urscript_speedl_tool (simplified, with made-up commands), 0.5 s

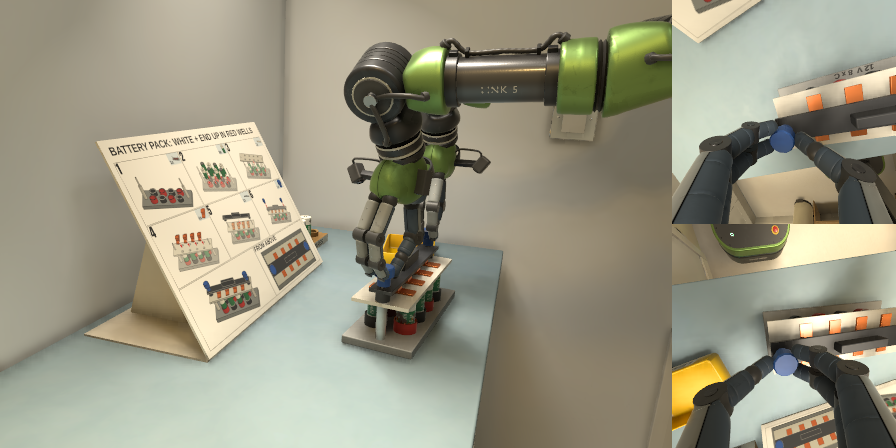R 165 232 878, -6 98 -18, -40 -19 -90, 17, tips 0 -19 145, 12 16 146, -12 15 146. L 75 233 682, -13 98 -14, 71 19 68, 18, tips 0 19 145, 12 -15 146, -12 -17 146. Base. Camera 348, 1 25 97, 100 -4 0

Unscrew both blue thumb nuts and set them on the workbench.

right: speedl(in_tool([-0.003, 0.004, -0.004, 0.00, 0.40, -2.18]), a=5)
right: rq_move(250)
right: set_thumb([0.000, 0.000, 0.000])
right: set_index([0.000, 0.000, 0.000])
right: set_middle([0.000, 0.000, 0.000])
left: speedl(in_tool([0.003, -0.004, -0.005, 0.01, -0.39, -2.18]), a=5)
left: rq_move(249)
left: set_thumb([0.000, 0.000, 0.000])
left: set_index([0.000, 0.000, 0.000])
left: set_middle([0.000, 0.000, 0.000])
set_base([0.000, 0.000, 0.000])
